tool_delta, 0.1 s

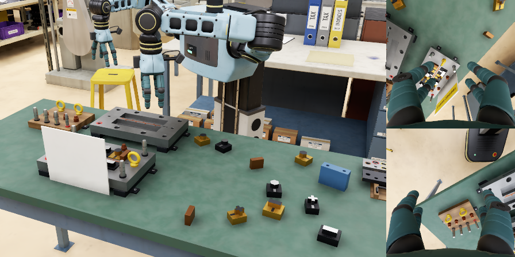R -374 499 1679, -1 100 0, 62 0 -78, 112, tips 19 -66 131, 19 66 131, -19 66 131, -19 -66 131. L -107 426 1059, 0 100 0, 20 0 -98, 59, tips 19 38 131, 19 -38 131, -19 -38 131, -19 38 131. Base. Camera 717, 1 44 90, 100 -1 0

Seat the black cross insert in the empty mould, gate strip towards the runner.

R498499501500500500500t500500500i500500500m500500500r500500500 L504504500500500500496t500497500i500504500m500504500r500496500 B500500500
